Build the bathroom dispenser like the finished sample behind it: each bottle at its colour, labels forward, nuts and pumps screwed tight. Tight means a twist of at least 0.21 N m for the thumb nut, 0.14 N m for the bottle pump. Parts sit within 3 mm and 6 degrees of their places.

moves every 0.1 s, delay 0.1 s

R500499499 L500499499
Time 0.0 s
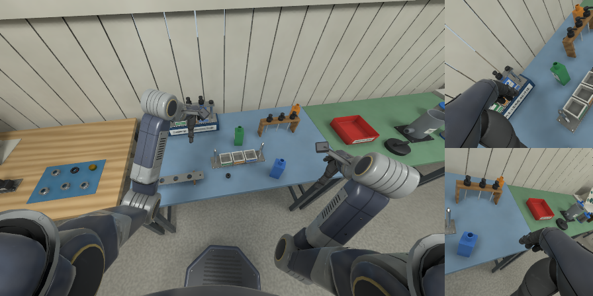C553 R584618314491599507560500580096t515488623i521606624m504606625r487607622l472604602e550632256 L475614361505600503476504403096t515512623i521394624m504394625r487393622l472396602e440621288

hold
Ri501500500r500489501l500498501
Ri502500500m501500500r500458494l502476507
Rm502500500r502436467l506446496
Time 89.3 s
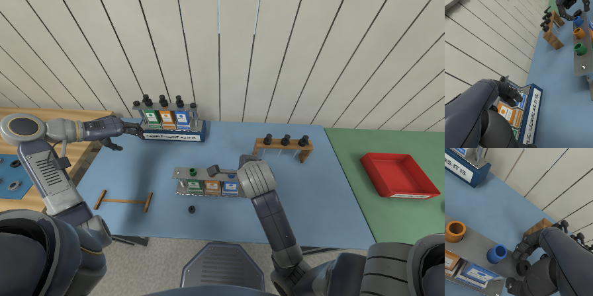C553 R521631318500600500516500599032t516525624i524569625m507575627r490540566l478539560e548633243 L420609341513594532416527453070t515496624i524411626m506410626r490459566l478461560e412621267

R522501505
R503500520i499495499m500499500
R477499521i500499500
R459499511
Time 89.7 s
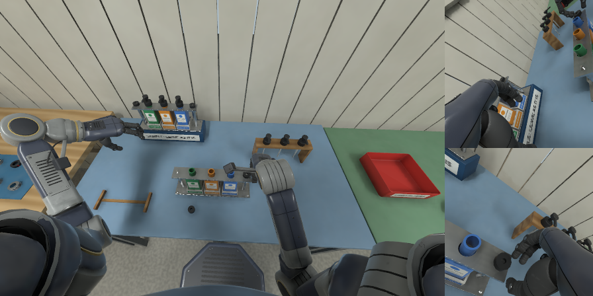C553 R529632321500600500516500599029t515525624i524569625m506569625r490540566l478539560e547634244 L419609341513594532416527454070t515496624i524411626m506410626r490459566l478461560e411621267

R463499492
R478499479t514508501
R506500482t505504500
R527500491t501501500
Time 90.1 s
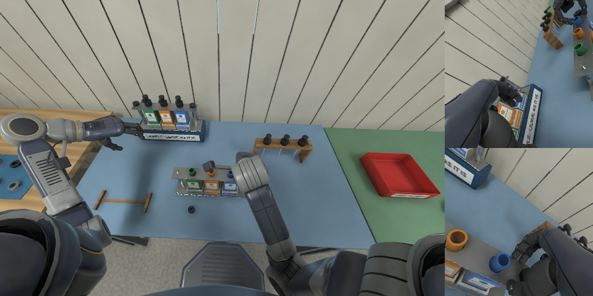C553 R516632319500600500516500599030t514524625i524569625m506569625r490540566l478539560e544633246 L419609341513594532416527453070t515496624i524411626m506410626r490459566l478461560e412621266

R536500493
R537500492
R523500505i498495499m499495499
R504500519i498494499m500499500
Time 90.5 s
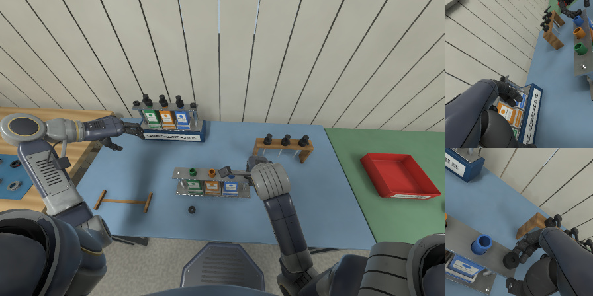C553 R528632316500600500516500599032t515525625i525574626m506570626r490540566l478539560e551634240 L420609341513594532416527453070t515496624i524411626m506410626r490459566l478461560e412621266

R485499513i499499500
R474498498501497500500
R481498494501481500500m500501500
R494499496500464500500
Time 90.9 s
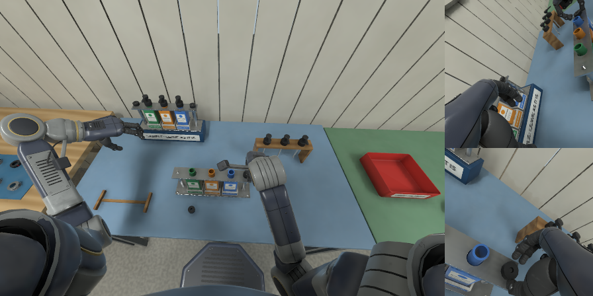C553 R524631321500600500514500599031t513523625i523569625m506569625r490540566l478539560e547633244 L419609341513594532416527453070t515496624i524411626m506410626r490459566l478461560e411621266

R501500498500456500500e499500499
R502499499501457501500
R501500500501474501500
R502502500500492500500
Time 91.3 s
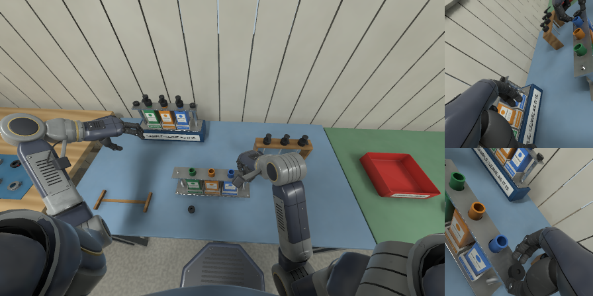C553 R522631320500600500452500588030t515524625i523569626m506570625r490540566l478539560e546633245 L419609341513594532416527453070t515496624i524411626m506410626r490459566l478461560e411621267

R501502499
R501501499500500500500
R501500499
hold
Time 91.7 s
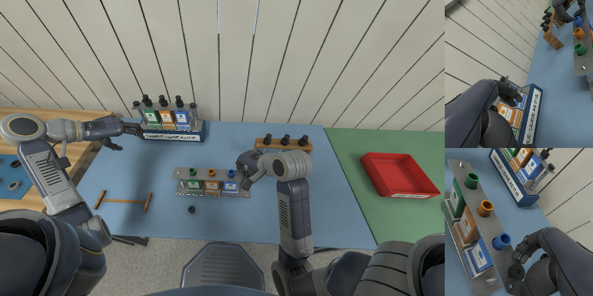C553 R522632320500600500449500586030t515524625i523569626m506570625r490540566l478539560e546633245 L419609341513594532416527453070t515496624i524411626m506410626r490459566l478461560e411621267

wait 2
Ri501495500m500495500
hold
Ri500494500m500495500
Ri500494500m500495500
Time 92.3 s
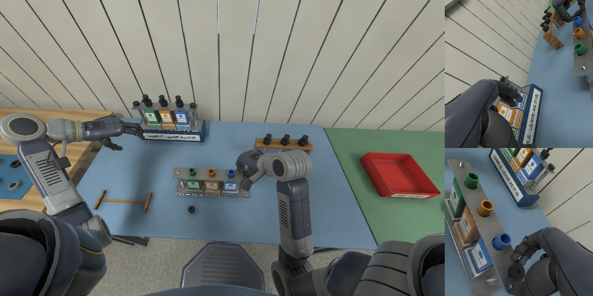C553 R522632320500600500449500586026t515524625i524565626m506565625r490540566l478539560e546633245 L419609341513594532416527453070t515496624i524411626m506410626r490459566l478461560e411621267

Ri500494500m500495500
Ri500494500m500495500
Rt500507499i499497499m500497499
Rt501519495i498493497m500492496r500500498l501500498
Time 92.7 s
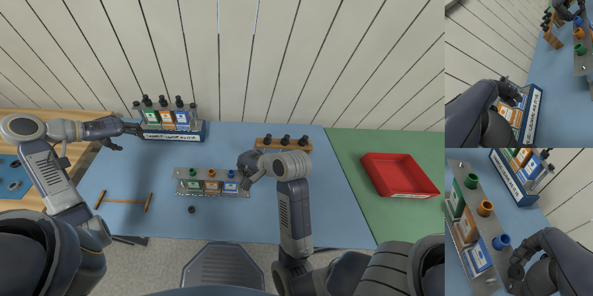C553 R522632320500600500449500586021t515524625i524558626m506561626r490540566l478539560e546633245 L419609341513594532416527453070t515496624i524411626m506410626r490459566l478461560e411621267

Rt503531489i498488494m499487493r500500497
Rt503533487i498487494m499485492l501500497
Rt502525492i498491496m499488494r500500497l501500497
Rt502523493i498492497r500500497
Rt502526491i498490496m499487494r500500497l501500498
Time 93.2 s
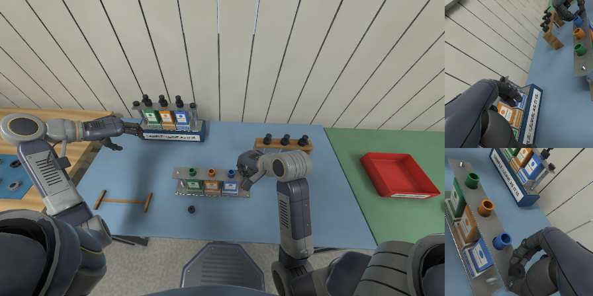C553 R522632320500600500449500586017t515527624i524557624m506561625r490540563l479539557e546633245 L419609341513594532416527453070t515496624i524411626m506410626r490459566l478461560e411621267

Rt503530489i498488495m499485493r500500497l500500498
R501499500501506500500t503531488l500500498
R501499500501516500500r500500497l500500498
R501499501500524500500m500485492l500501498
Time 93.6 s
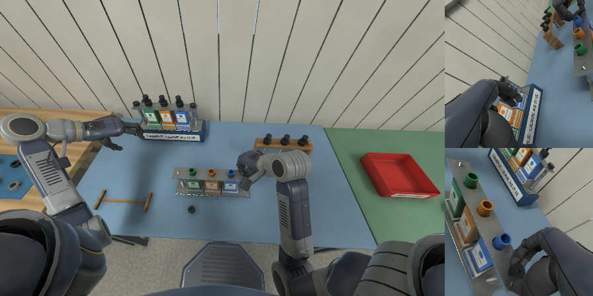C553 R522632320500600500455500589017t514527624i524556624m505561625r490540559l479539554e547633244 L419609341513594532416527453070t515496624i524411626m506410626r490459566l478461560e411621267

R502499501500527500500
R502499501500527500500t507531488i498490496m499483492r499501499l500501499
R503499501501527500500
R504499501501526500500t513531488m499481491r500501499l500501499
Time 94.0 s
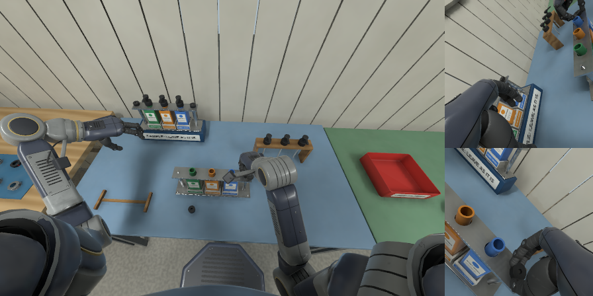C553 R522632320500600499487501599017t508527624i524554624m507563625r490540558l479540552e548634243 L419609341513594532416527453070t515496624i524411626m506410626r490459566l478461560e411621267

R503499501500524500500
R503499501500521500500t516531488r500501499l500501499
R504499501500519500500
R505499501500515500500t511529488i497494497m497480490r499502499
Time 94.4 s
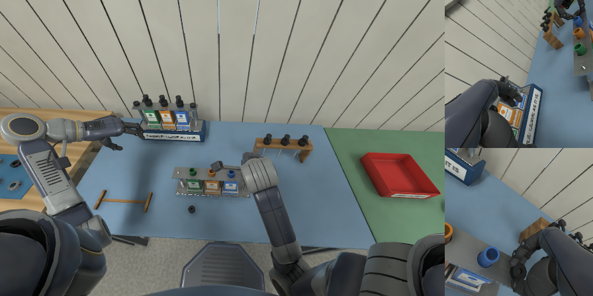C553 R522632321500600500524500597014t514529623i524552623m508563625r490542556l478541551e545633246 L420609341513594532416527453070t515496624i524411626m506410626r490459566l478461560e412621267

R505499500
hold
Ri499496498
Rt497519493i499493498m499477489
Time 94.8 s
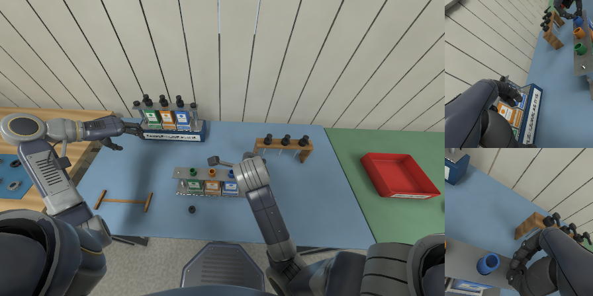C553 R522632321500600500532500595003t523538621i522550622m505562625r490543556l478542551e544633246 L420609341513594532416527453070t515496624i524411626m506410626r490459566l478461560e412621266

R501500496500499500500t494516494i499489496m500484493
R499500495500499500500i498487495
Rt494513494i497486494m497484493
Ri496485494
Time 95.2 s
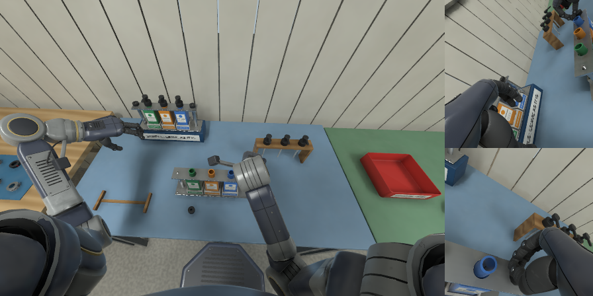C553 R522632321500600501532499595000t525548618i524554625m507558624r490543556l478542551e543633245 L419609340513594532416527453070t515496624i524411626m506410626r490459566l478461560e411621266

R500500495t496512494i497484493
R502500495499498500500t495508497i499487495m498487494r500500501l500500501
R504500494499495500500t493493503i502500499m499498498r500499502l500499503
R504500494499493500500t491480506i502513501m500509500r500498505l500499505
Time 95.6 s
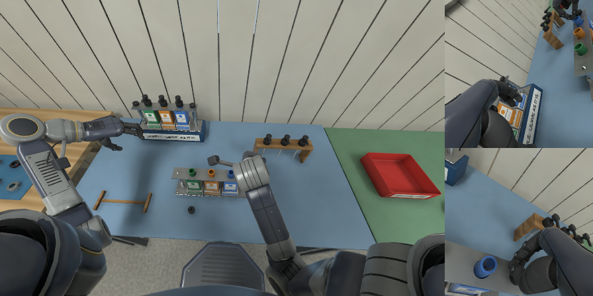C553 R522632322500600501531499595000t525548618i521554625m508557625r490543556l478542551e543633245 L419609340513594532416527453070t515496624i524411626m506410626r490459566l478461560e411621266

R504500494499492500500t490476506i501511500m498512500r500498508l501498507
R503499494500494500500t488471506i501511500m498512500
R504499492499497500500t486470505m499506501r500499505l501499503
R504500492499484499500t484468504m500501500r500500502l500500501
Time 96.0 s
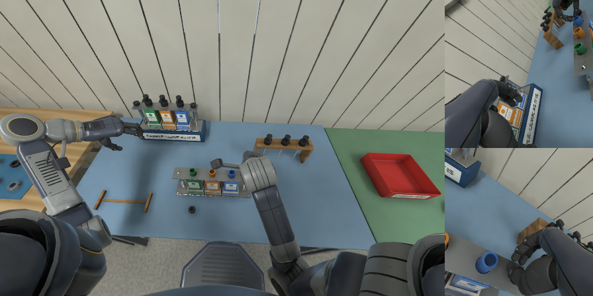C553 R522631321499600501521499598010t525543620i523566625m507568625r490541564l478540558e546633245 L420609340513594532416527453070t515496624i524411626m506410626r490459566l478461560e412621266

R503500496500465499500t487481500l500500501
R501499499500455500500t500502500m500499500
R500499500500453501500t504510500
R500500500501467501500t505511500
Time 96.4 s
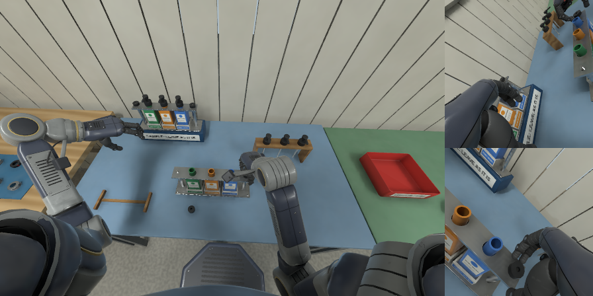C553 R522631320500600499468501595040t511515624i524569625m506570625r490540566l478539559e547633245 L419609341513594532416527454070t515496624i524411626m506410626r490459566l478461560e411621267

R501502499501487500500t503507500
R501502498500497500500
hold
hold
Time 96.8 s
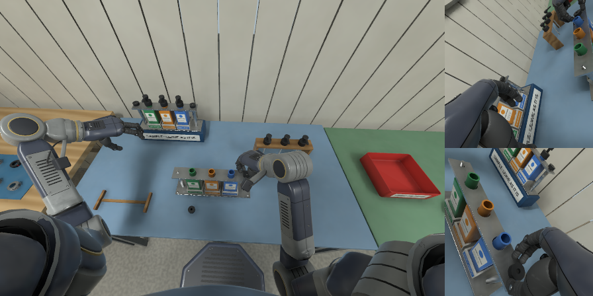C553 R522632320500600500449500586030t515524624i524569625m506570625r490540566l478539560e547633245 L419609341513594532416527454070t515496624i524411626m506410626r490459566l478461560e411621267

hold
Rt500504500i500495500m500495500
hold
Rt501500500i500495500m500495500
Rt500499500i500495500m500495500
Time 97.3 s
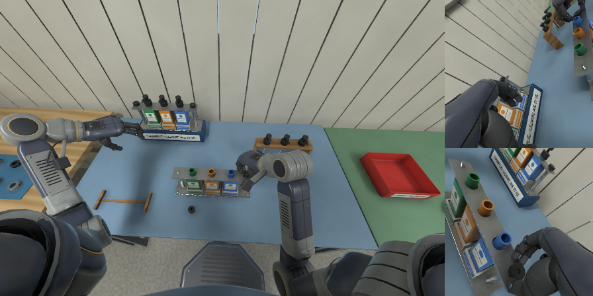C553 R522632320500600500449500586025t515526625i524566625m506566625r490540566l478539560e547633245 L419609341513594532416527453070t515496624i524411626m506410626r490459566l478461560e411621267

Ri500495500m500495500
Ri500495500m500499500
Ri500495500
Rt501511498i499497499m500495498l501500499
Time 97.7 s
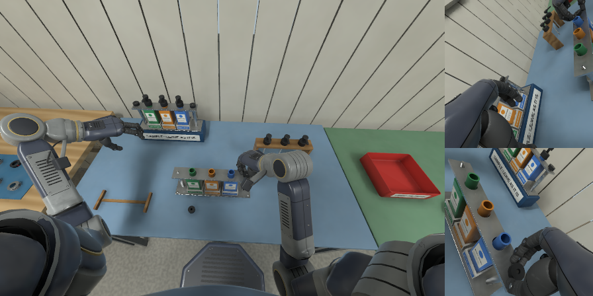C553 R522632320500600500449500586022t515524625i524560626m507563626r490540566l478539560e547633245 L419609341513594532416527453070t515496624i524411626m506410626r490459566l478461560e411621266

Rt502521494i498493497m499489496r500500497l501500497
Rt502525492i498491495m499488494
R501500499500504500500i498490496m499488495r500500497
R501499500500513500500t501524492i498489496m500486494r500500497l501500498
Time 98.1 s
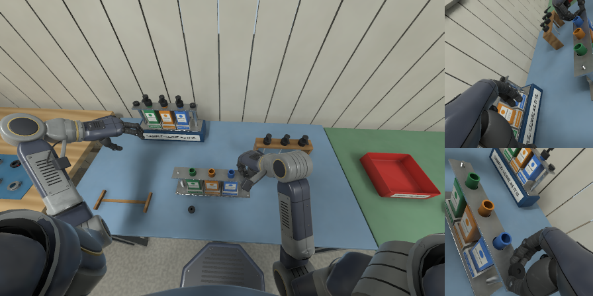C553 R522632320500600500450500586018t515528624i523558625m506562625r490540563l479539557e548633244 L419609341513594532416527453070t515496624i524411626m506410626r490459566l478461560e411621267

R501499500500522500500t502524492l501501498
R502499501501526500500t503525492r500500497l500500498
R502499501501526500500t504526491r500501497l500500498
R503499500500526500500t505527490i498490496m498484493l500500498
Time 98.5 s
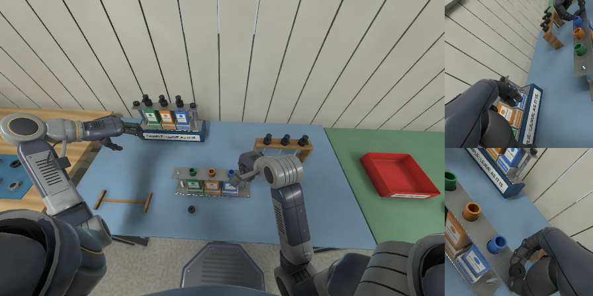C553 R522632320500600500475500597017t513527624i523557625m508562625r490540561l479540555e549634243 L419609341513594532416527453070t515496624i524411626m506410626r490459566l478461560e411621267

R503500500500525500500t505530488i498488495m498483492r500501497l500501498
R503500500500523500500t506532487i498487494m497481491l500501498
R503499500500521500500i498488495r500501498
R504499500500519500500t509532488m498481491l500501499
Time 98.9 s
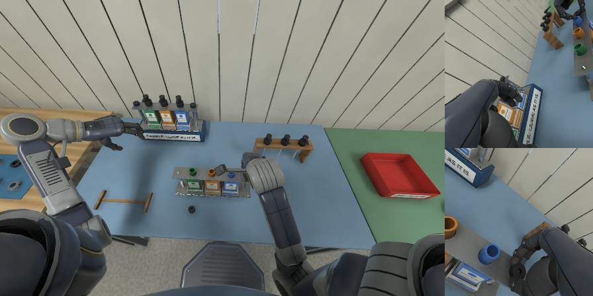C553 R522632321500600501516499599016t511528624i524556624m506563626r490541557l478541552e547633245 L420609341513594532416527453070t515496624i524411626m506410626r490459566l478461560e412621267

R504499500499515500500r500501499l500501499
R504499499499509500500
hold
Rt511532488r499501500
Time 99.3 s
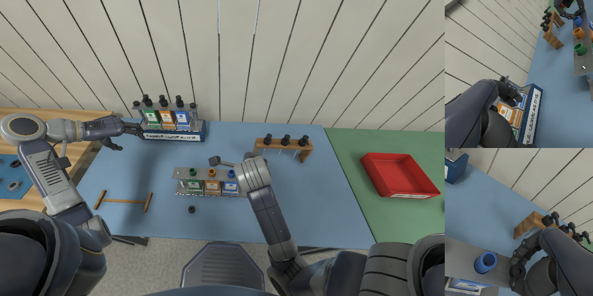C553 R523632321500600500533500595016t510528624i524556624m507563626r490542556l478542551e545633246 L420609341513594532416527453070t515496624i524411626m506410626r490459566l478461560e412621267

hold
R501500499500500500500
Rt512532487m498480490
hold
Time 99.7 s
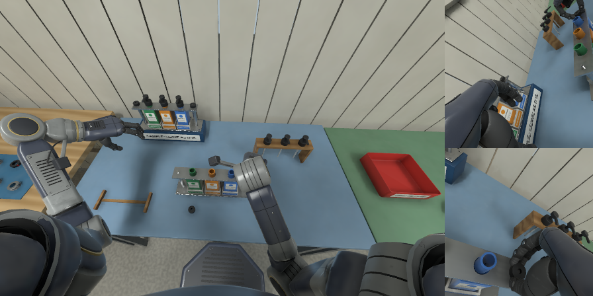C553 R523632321500600500533500594016t511528624i524556624m507563626r489543556l478542551e545633246 L420609341513594532416527453070t515496624i524411626m506410626r490459566l478461560e412621267

hold
R501500499500500500500
hold
Rt513533487i498490496
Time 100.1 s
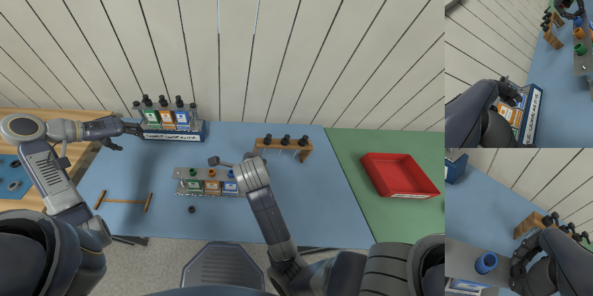C553 R522632321500600501532499595016t511528624i523555624m504562626r489543556l478542551e545633246 L420609341513594532416527453070t515496624i524411626m506410626r490459566l478461560e412621267

hold
Rt511528490i498492497m501483492
R502499499500498500500t504512497i499496498m501493497
R504499499500495500500t499500500i500501500m500501500
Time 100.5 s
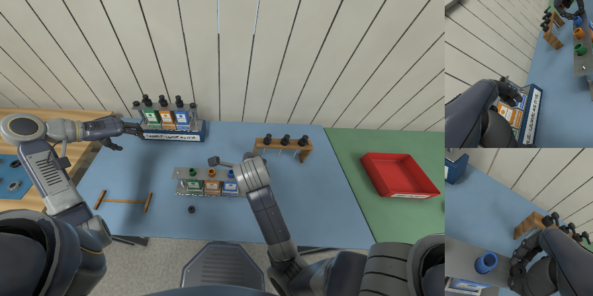C553 R522632321500600500530499595017t513528624i523556624m504562626r489543556l478542551e545633246 L419609341513594532416527453070t515496624i524411626m506410626r490459566l478461560e411621267

R504499499500493500500t498498500i500502500m500502500
R503499499500492500500t498498500i500503500m499503500
R502498498500494500500t499497499i500503500m499504500
R500498496500497500500t500496499i500509500m500505500r500498503l500499503
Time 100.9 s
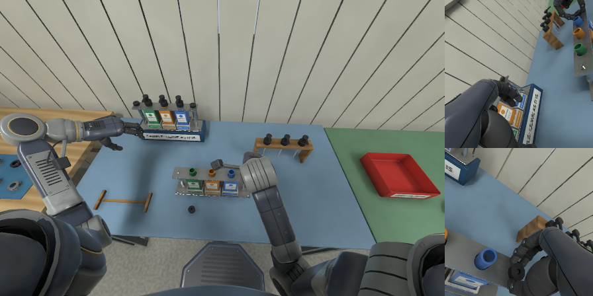C553 R523631321500600500520500598024t512524624i524560625m503566626r489543556l478542551e546633245 L419609341513594532416527453070t515496624i524411626m506410626r490459566l478461560e411621267

R499498497500483500500t502498500i500511501m502504500r501497504
R499499498499464500500t502501501r500498506l501498506
R501499499500455501500i500503501m502501500r500499505l501499503
R501499499501454501500t501502500l500500503
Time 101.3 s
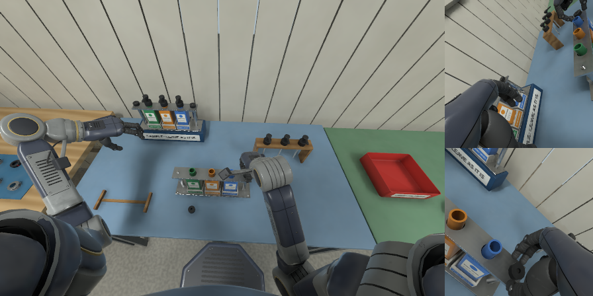C553 R522631320501600499484501599032t514523624i524570625m505569626r490540561l478540555e548633244 L419609341513594532416527454070t515496624i524411626m506410626r490459566l478461560e411621267

R501500499501469501500t501501500i500499500r500500502l500500502
R501501500501488500500r500500502
R500502499r500500502
Rr500500502l501500501
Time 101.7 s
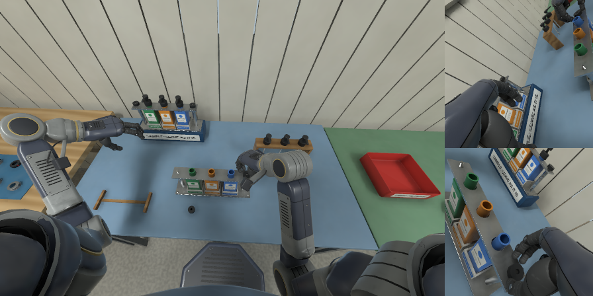C553 R522632320500600500449500586031t515523625i524569626m506570626r490540565l478540558e548633245 L419609341513594532416527453070t515496624i524411626m506410626r490459566l478461560e411621267

hold
hold
Rt500506500i500494500m500494500l500499501
hold
Rt500501500i500494500m500494500
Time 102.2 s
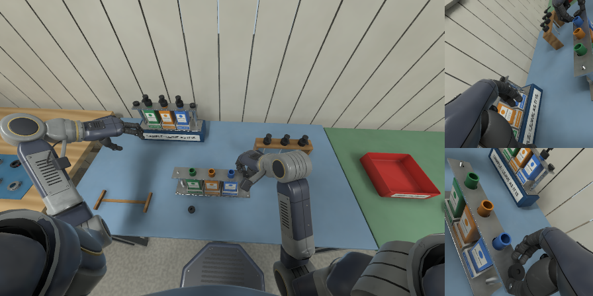C553 R522632320500600500449500586025t515525625i524565626m506565626r490540566l479539559e548633245 L419609341513594532416527453070t515496624i524411626m506410626r490459566l478461560e411621267

Ri500494500m500494500
Ri500494500m500494500
Rt500503499m500499499
Rt501514497i499496498m500496497r500500499l501500499
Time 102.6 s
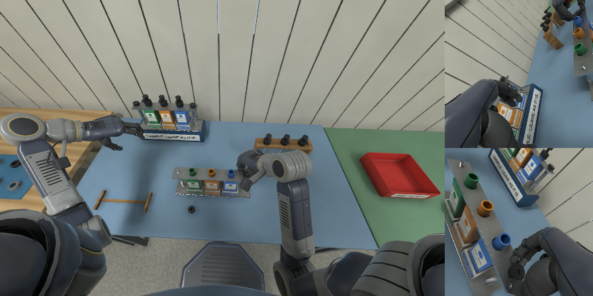C553 R522632320500600500449500586021t515524625i524559626m506561626r490540566l478539560e548633245 L419609341513594532416527453070t515496624i524411626m506410626r490459566l478461560e411621267

Rt503527492i498492496m500490495r500500497l501500497
Rt504535487i497487494m499485493
Rr500500497l501500497
Ri498486494m499483492r500500497l501501497
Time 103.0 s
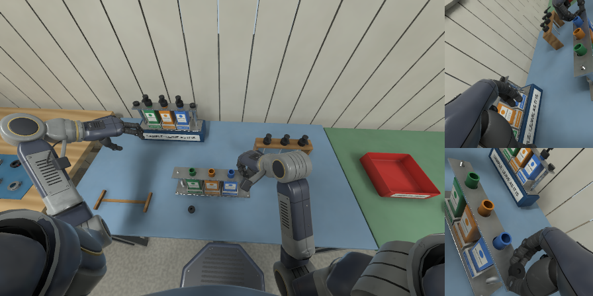C553 R522632320500600500449500586017t515528624i523557625m506562625r490540564l479539557e548633245 L419609341513594532416527454070t515496624i524411626m506410626r490459566l478461560e411621267

hold
Rr500500497l500500498
R501499500i497488495r500501497l500500498
R501499500500504501500
R501499501500514501500
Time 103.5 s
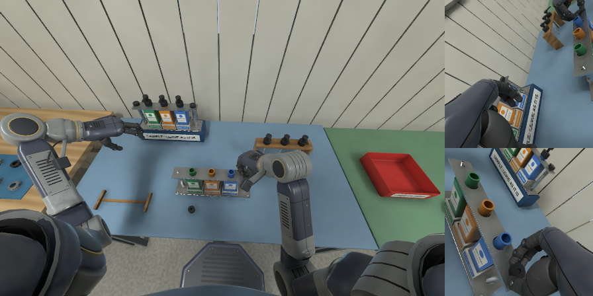C553 R522632320500600500450500586016t515528624i524556624m505562625r490540559l479540553e548633245 L419609341513594532416527453070t515496624i524411626m506410626r490459566l478461560e411621267

R501499501500523500500t504533487r500501498l500501499
R502499501500526500500
R503499502501527500500
R503499502501528500500t510533487i498491496m500480491r500501499l500501499
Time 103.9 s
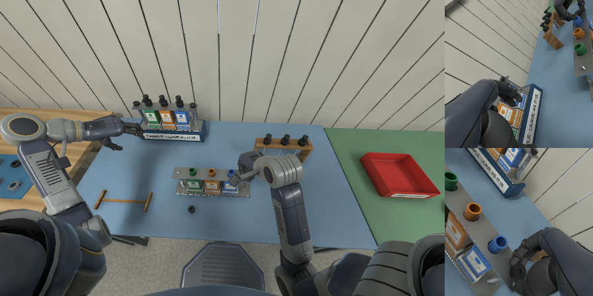C553 R522632320500600499475500597016t510528624i524555624m506563626r490541557l479540552e549634244 L419609341513594532416527454070t515496624i524411626m506410626r490459566l478461560e411621267

R504499502500527500500
R504499502500524500500t515533487l500501499
R504499501500522500500t517533487m497481491r499501499
R504499501500520500500t519534487m496480491
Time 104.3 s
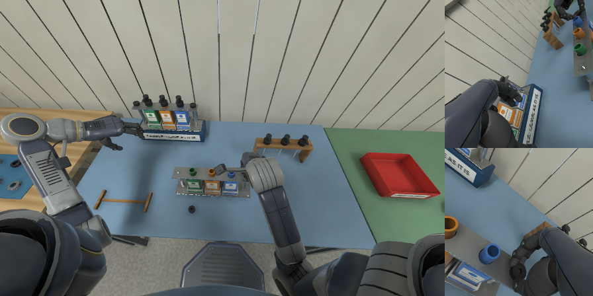C553 R522632321500600500515500599015t505528623i524553623m510564626r490542557l478542551e547633245 L420609341513594532416527453070t515496624i524411626m506410626r490459566l478461560e412621267

R505499501500516500500t520534487m496478490
R506499500500509500500t510531487i498496498m497477489
hold
Rt495523489i498492497m495480492
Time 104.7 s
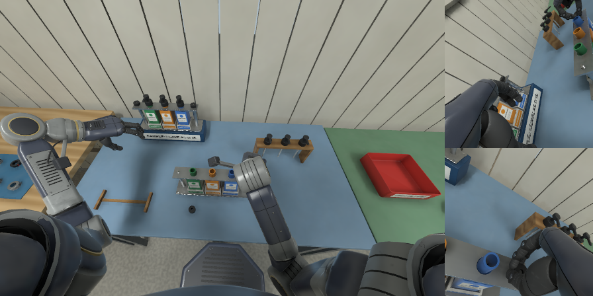C553 R522632321500600501531499595002t524539622i523550622m511563625r490543556l478542551e546633246 L420609341513594532416527453070t515496624i524411626m506410626r490459566l478461560e412621267

R504499495t494513494
R501499497500500500500i498487495
Rt494513494m495484492
R502499496t495514494i497485494m496484492
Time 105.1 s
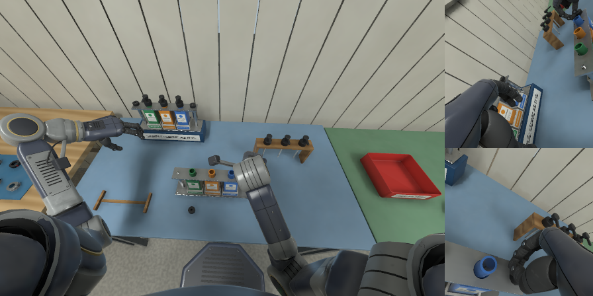C553 R522632321500600501532499595000t524549618i523555624m509557625r490543556l478542551e545633246 L420609340513594532416527453070t515496624i524411626m506410626r490459566l478461560e412621266

Rm497483492
R503500495500500500500t496512494m499484492
R504500494499497500500t494502499i499491496m499492495r500500502l500499501
R505500493499494500500t492486504i500504499m502504499r500498507l501498506
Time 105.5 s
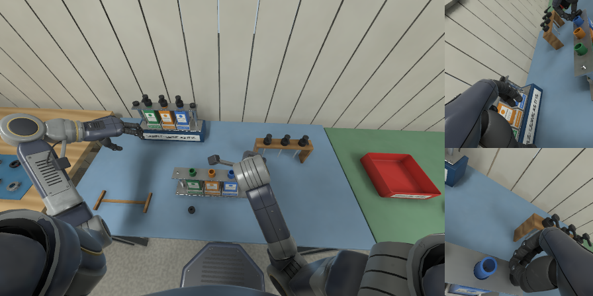C553 R522632322500600502532499595000t524550619i523556626m504556625r490543556l478542551e545633246 L420609340513594532416527453070t515496624i524411626m506410626r490459566l478461560e412621266

R505500493499492499500t491475506i500510500m502512500r500498508l500499506
R504499493499492499500t490474506i501511500m501513500r500499507l501499504
R503499492t488470507i501508500m501510501r500500504l500500502
R504500492499495500500t487470505m501504500l500500502
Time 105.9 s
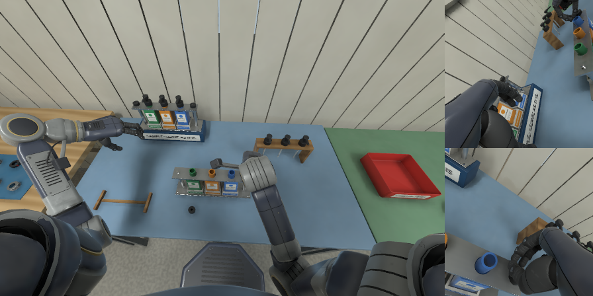C553 R522631321500600501520499598010t525543620i524567625m506568625r490541564l478540557e546633245 L420609340513594532416527453070t515496624i524411626m506410626r490459566l478461560e412621266

R505502494498478500500t485469504l500500502
R503500498500460500500t492488500m500499500
R501500500500453500500t500504500
R500499500501457501500t504510500l501499501
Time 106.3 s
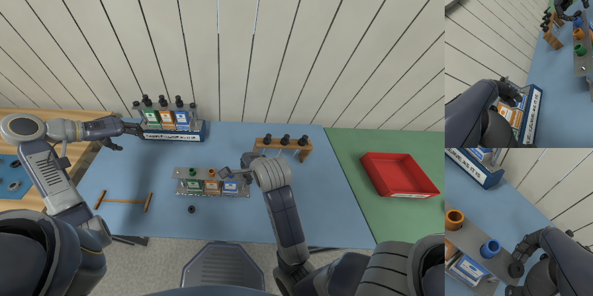C553 R522631320500600499479501598041t511513624i524569625m506570625r490541566l478540559e548634244 L419609341513594532416527454070t515496624i524411626m506410626r490459566l478461560e411621267

R500500500501475501500t504509500
R500502499500492500500
Rt501502500
hold
